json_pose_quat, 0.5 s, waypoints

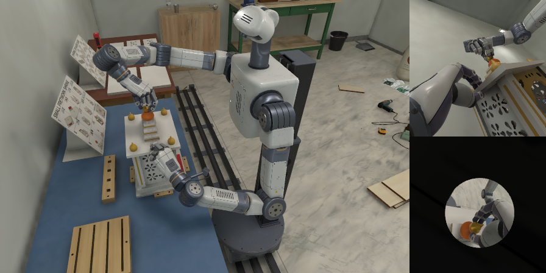R 495 -19 353, 0 0 -100, -90 44 0, 25, tips 15 26 124, 24 66 125, 6 66 125, -10 40 66, -22 39 60. L 488 109 231, 49 -83 -26, -13 23 -97, 7, tips 16 -39 124, 24 -61 125, 8 -61 124, -10 -43 56, -22 -42 51. Base. Camera 477 873 895, -18 -76 -63, -97 24 -1
{"right": {"position": [0.495, -0.019, 0.353], "rotation": [0.001, 0.530, -0.848, -0.002], "gripper": 0.025, "thumb": [0.015, 0.026, 0.124], "index": [0.024, 0.066, 0.125], "middle": [0.006, 0.066, 0.125], "ring": [-0.010, 0.040, 0.066], "little": [-0.022, 0.039, 0.060]}, "left": {"position": [0.488, 0.109, 0.231], "rotation": [0.159, -0.207, 0.766, -0.587], "gripper": 0.007, "thumb": [0.016, -0.039, 0.124], "index": [0.024, -0.061, 0.125], "middle": [0.008, -0.061, 0.124], "ring": [-0.010, -0.043, 0.056], "little": [-0.022, -0.042, 0.051]}, "base": [0.000, 0.000, 0.000]}

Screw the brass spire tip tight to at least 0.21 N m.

{"right": {"gripper": 0.005, "thumb": [0.017, 0.046, 0.118], "index": [0.023, 0.055, 0.122], "middle": [0.005, 0.056, 0.121], "ring": [-0.010, 0.040, 0.062], "little": [-0.021, 0.039, 0.057]}, "left": {"position": [0.487, 0.109, 0.232], "rotation": [0.158, -0.208, 0.768, -0.585], "gripper": 0.000, "thumb": [0.021, -0.074, 0.104], "index": [0.022, -0.049, 0.121], "middle": [0.005, -0.046, 0.117]}}
